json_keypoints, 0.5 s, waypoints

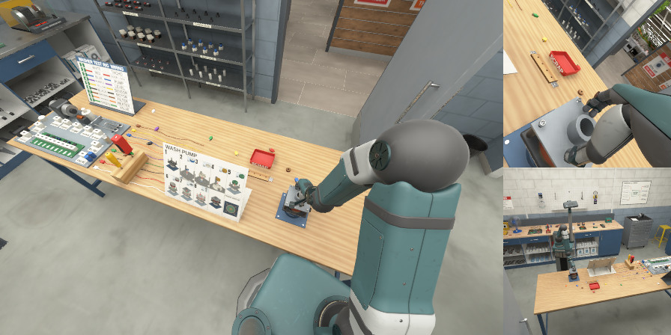R 413 247 161, 0 0 -100, 84 55 0, 67, tips 15 6 124, 24 87 126, 7 87 125. Base. Head 35 56. Camera -2 214 915, 46 32 -83, 57 -82 0
{"arm": {"points": [412.4, 247.0, 281.2, 376.7, 223.7, 161.0, 449.2, 270.9, 161.4], "thumb": [15.1, 5.8, 124.3], "index": [23.9, 87.3, 125.8], "middle": [6.6, 87.4, 125.1]}, "base": [0.0, 0.0, 0.000], "head": [0.612, 0.977]}

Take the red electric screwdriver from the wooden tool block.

{"arm": {"points": [413.7, 246.7, 327.3, 377.8, 223.6, 207.1, 450.3, 270.9, 207.5], "thumb": [15.3, 5.6, 124.2], "index": [23.8, 87.2, 125.8], "middle": [6.5, 87.6, 125.1]}, "base": [0.1, 0.0, 0.000], "head": [0.611, 0.976]}
